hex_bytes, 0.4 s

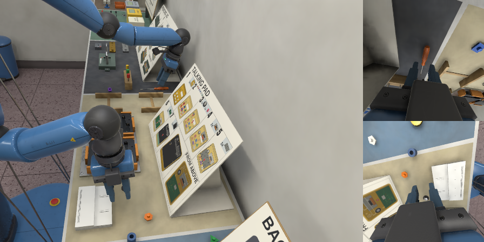R -92 589 471, 15 99 -2, -97 15 -20, 29. L -26 620 1158, -33 94 -9, 25 0 -97, 28. Base. Camera 667, 7 58 81, 99 -12 0

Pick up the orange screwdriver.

800800800800800800B188067FF814800800800B3B800800800
